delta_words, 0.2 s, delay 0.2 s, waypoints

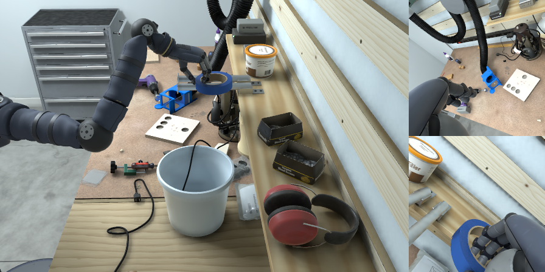R -15 521 1080, 28 96 4, 95 -28 12, 13, tips 16 30 124, 21 62 125, 4 54 125, -12 55 121, -28 56 109. L -529 310 1309, 0 100 0, -69 0 -72, 96, tips 15 12 123, 21 -106 124, 4 -106 125, -13 -107 122, -28 -104 102. Camera 1044, 0 56 83, 100 0 0

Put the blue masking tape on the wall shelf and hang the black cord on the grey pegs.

R right 88 down 20 near 14 tipright 1 close 13t500533486i499482493m501491495r501494497l500501500 L away 1
